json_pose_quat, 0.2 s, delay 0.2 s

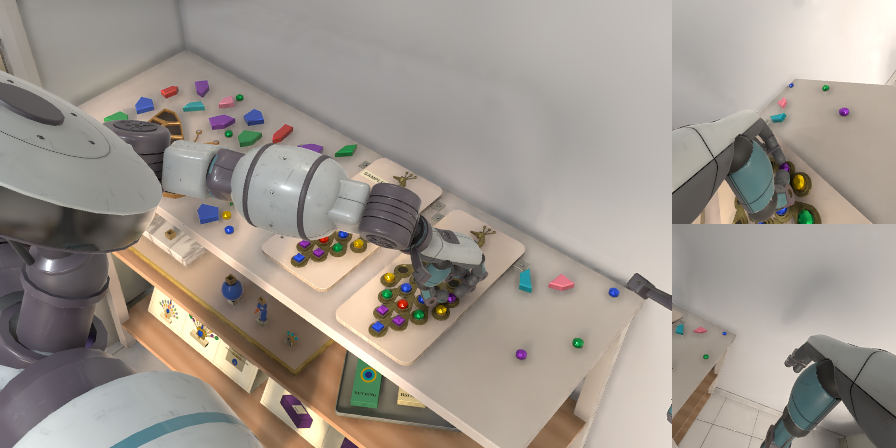R 716 -381 265, 0 0 -100, 100 0 0, 119, tips 21 -14 152, 30 130 154, 6 130 155. L 737 55 16, 0 -1 -100, -97 23 0, 4, tips 24 -40 132, 27 -72 134, 9 -56 78. Base. Camera 2 -543 1083, 45 56 -69, 77 -64 -1
{"right": {"position": [0.716, -0.381, 0.265], "rotation": [0.001, 0.707, 0.707, 0.001], "gripper": 0.119, "thumb": [0.021, -0.014, 0.152], "index": [0.030, 0.130, 0.154], "middle": [0.006, 0.130, 0.155]}, "left": {"position": [0.737, 0.055, 0.016], "rotation": [0.001, 0.620, -0.785, 0.003], "gripper": 0.004, "thumb": [0.024, -0.040, 0.132], "index": [0.027, -0.072, 0.134], "middle": [0.009, -0.056, 0.078]}, "base": [0.000, 0.000, 0.000]}

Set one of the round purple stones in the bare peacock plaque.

{"right": {"position": [0.719, -0.381, 0.264], "rotation": [0.000, 0.707, 0.707, 0.000]}, "left": {"position": [0.740, 0.049, 0.030], "rotation": [0.001, 0.620, -0.785, -0.003], "gripper": 0.006, "thumb": [0.024, -0.038, 0.132], "index": [0.027, -0.073, 0.134], "middle": [0.009, -0.056, 0.079]}}
